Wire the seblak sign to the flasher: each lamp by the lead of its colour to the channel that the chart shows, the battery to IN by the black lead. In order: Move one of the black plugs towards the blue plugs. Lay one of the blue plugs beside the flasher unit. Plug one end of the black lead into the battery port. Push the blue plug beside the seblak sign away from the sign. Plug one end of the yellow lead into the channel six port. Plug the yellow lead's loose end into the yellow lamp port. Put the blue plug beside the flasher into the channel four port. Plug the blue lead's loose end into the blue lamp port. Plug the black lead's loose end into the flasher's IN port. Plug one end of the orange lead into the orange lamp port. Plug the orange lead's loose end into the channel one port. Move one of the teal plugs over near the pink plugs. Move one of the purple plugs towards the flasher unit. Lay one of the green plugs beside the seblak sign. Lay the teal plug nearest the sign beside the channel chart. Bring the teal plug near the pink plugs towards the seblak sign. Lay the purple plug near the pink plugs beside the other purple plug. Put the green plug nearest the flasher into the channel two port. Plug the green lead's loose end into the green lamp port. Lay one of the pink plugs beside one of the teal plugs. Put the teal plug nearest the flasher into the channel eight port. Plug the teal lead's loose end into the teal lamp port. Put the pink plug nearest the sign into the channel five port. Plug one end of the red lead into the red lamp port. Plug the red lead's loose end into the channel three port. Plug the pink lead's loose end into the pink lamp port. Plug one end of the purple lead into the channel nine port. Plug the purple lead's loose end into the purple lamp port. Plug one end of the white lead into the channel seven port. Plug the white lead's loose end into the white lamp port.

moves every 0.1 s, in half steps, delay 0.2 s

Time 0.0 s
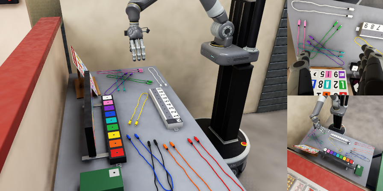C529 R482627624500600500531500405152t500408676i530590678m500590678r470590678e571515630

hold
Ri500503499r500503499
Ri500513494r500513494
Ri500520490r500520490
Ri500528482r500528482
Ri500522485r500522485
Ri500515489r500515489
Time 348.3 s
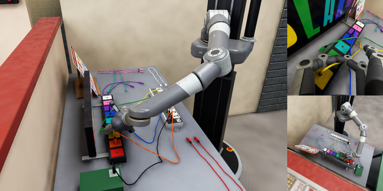C529 R458671486450560563567481571000t500492654i530595676m500509661r470595676e574591483

Ri500501500r500501500
Rt500514492
hold
R500496500i500501499m500471477r500501499
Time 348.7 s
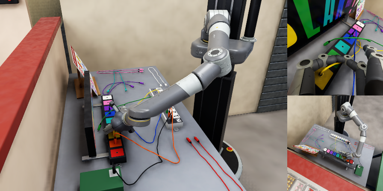C529 R458671485450560563567481571000t500492654i530594677m500508661r470594677e574591483

R500488500t500504497i500510495m500483486r500511495
R500472500498500501500t500489503i500523486m500503495r500520489
R502448504495502502500t500482504i500523486m500515498r500519489
R502426510488508503500t500482504i500519486m500516499r500516489
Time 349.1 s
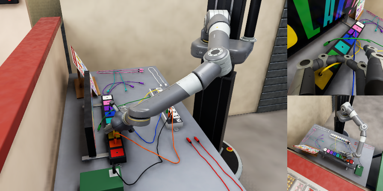C529 R458669485450560563567481572000t500492654i530599674m500509661r470600674e576589482

R502414519474514505500i500512490r500513490
R502416530459522507500t500494501i500507494r500511491
R505432540449532509500
R505452546442542508500
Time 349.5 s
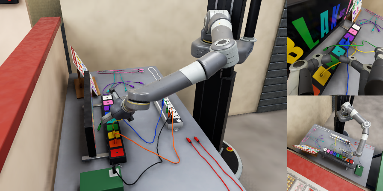C529 R459653488453568556573495568025t500475657i530622659m500523660r470620661e581572479

R504474549441546505500r500501499
R505490550442546502500
R507496550443548499500
R507496550445552494500
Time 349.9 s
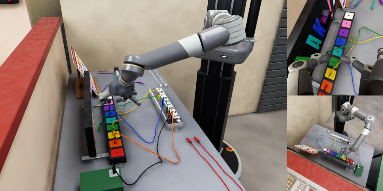C529 R460644498463586535590524537028t500473658i530625657m500524660r470625657e578551481

R504496549447552489500
R504500549448552486500
R506506548451552484500
R506514543457548482500
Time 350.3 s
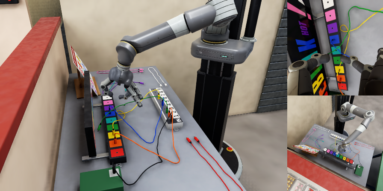C529 R462644508476597508596525487028t500473658i530625657m500524660r470625657e565534490

R503530536466538482500
R500540524476526486500
R501534513487514490500
R502520505496506495500
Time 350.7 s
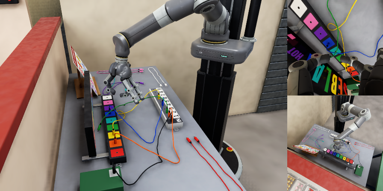C529 R463649517487598486587505451028t500473658i530625657m500524660r470625657e550530498

R503510501
hold
hold
R502520495
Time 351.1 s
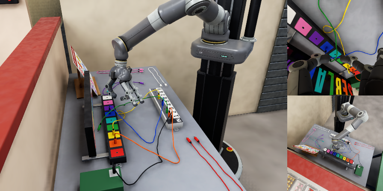C529 R464653517489598482585500447028t500473658i530625657m500524660r470625657e548531499

R503542488
R502552486
R502550486
R501540493
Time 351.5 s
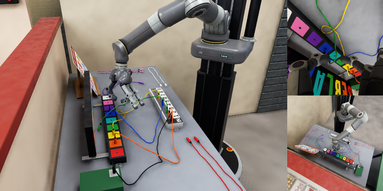C529 R464659516489598482585500447028t500473658i530625657m500524660r470625657e547536497

R502532499
R500524500
R500516500
hold
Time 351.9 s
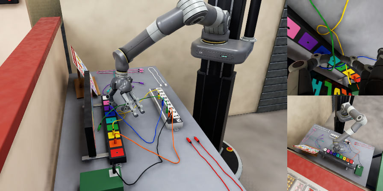C529 R464668514489598483585500447028t500473658i530625657m500524660r470625657e545542496

hold
hold
Rt500505500m500495500
hold
Rt500505500
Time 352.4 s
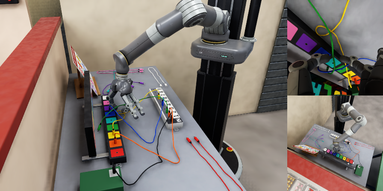C529 R464669514489598482585500447027t500474658i530625657m500524660r470625657e545542496

Rt500504500m500495500
Rm500495500
Rt500503500
Rt500504499m500495500
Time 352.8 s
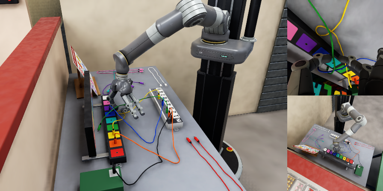C529 R464669514489598482585500447015t500479658i530625657m500518660r470625657e545542496

Rm500495500
Rt500504499m500495500
Rt500504500m500495500
Rt500504500m500495500
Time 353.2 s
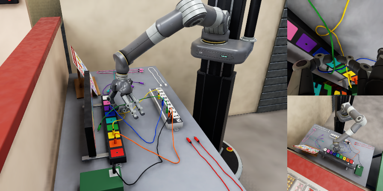C529 R464669514489598482585500447006t500482658i530625657m500512660r470625657e545542496

Rt500504500m500496500
Rt500504500
Rt500504500
Rt500504500
Rt500501499i500499501m500497499r500499501
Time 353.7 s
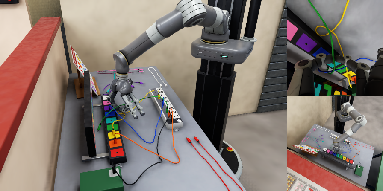C529 R464669514489598482585500447000t500488658i530625657m500508660r470625657e545542496

Rt500501499i500494505m500496498r500495504
Ri500493506r500493506
Ri500492506m500496498r500493506
R499496498i500493506r500492506
R497488497500498500500i500493505
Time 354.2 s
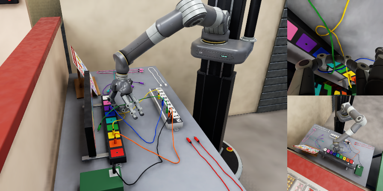C529 R464669514489598482585500447000t500488658i530618662m500507660r470619662e545542496

R492472493500496500500
R488456488500496500500r500496502
R486446484500496500500i500498501e512476501
R481440482500494500500t500505497m500491495r500499501e511476504
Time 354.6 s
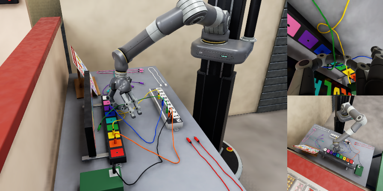C529 R463663513489598482586500449000t500487658i530611667m500507660r470612666e546539497

R476438476500492500500t500509494i500496502m500485491r500497502
R473440475500494500500t500510493i500493505m500483489r500494504
R472440475500494500500t500510494i500492505r500492505
R473440475499494498500i500492505r500492505
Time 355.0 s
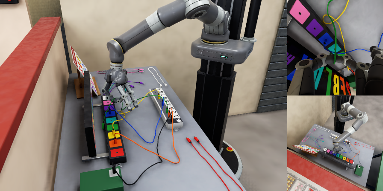C529 R458650508490598482588501453000t500488657i530608669m500505659r470609669e548533498

R477436478499494498500i500493504r500492505
R482434484500494500500i500494503r500493504
R488432488500494500500
R492432493500492500500i500497501
